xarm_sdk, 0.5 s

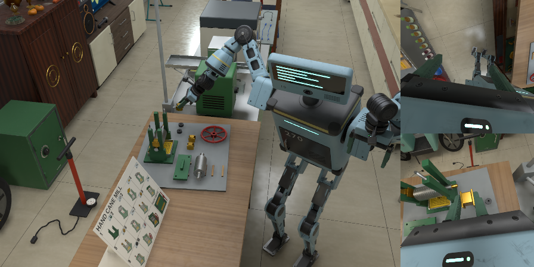R 221 -696 223, 39 -58 -71, -83 -56 0, 29. L 348 333 494, 0 0 -100, 0 -100 0, 110. Base. Camera 1457 558 1390, -58 -53 -62, -65 76 -3
right.set_servo_cartesian([221.4, -696.2, 222.8, -179.7, -44.4, -56.1])
right.set_gripper_position(220)
left.set_servo_cartesian([347.6, 333.3, 493.6, -180.0, -0.1, 0.1])
left.set_gripper_position(850)
base.move(0.0, 0.0, 0.0)

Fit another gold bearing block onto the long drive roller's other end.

right.set_servo_cartesian([296.7, -710.0, 302.8, -179.8, -44.5, -55.6])
right.set_gripper_position(143)
left.set_servo_cartesian([347.5, 333.5, 493.7, -180.0, -0.2, 0.1])
base.move(0.1, 0.0, 0.0)
